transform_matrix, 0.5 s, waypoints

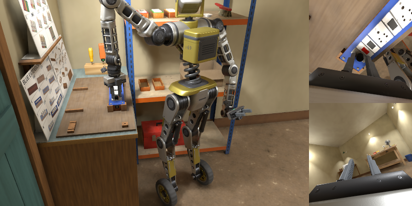R -292 -202 780, -84 22 49, 12 97 -22, 40. L 101 446 918, 0 -1 -100, 7 -100 1, 31. Base. Camera -1000 944 1504, 73 -50 -47, -57 -82 -1
right matrix: 0.524 0.120 -0.843 -0.292 0.129 0.967 0.218 -0.202 0.842 -0.223 0.491 0.780; gripper: 0.040
left matrix: 0.997 0.074 -0.002 0.101 0.074 -0.997 -0.008 0.446 -0.003 0.008 -1.000 0.918; gripper: 0.031
base: 0.000 0.000 0.000

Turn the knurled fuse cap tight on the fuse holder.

left matrix: 0.670 0.742 0.001 0.101 0.742 -0.670 0.000 0.447 0.001 0.000 -1.000 0.918
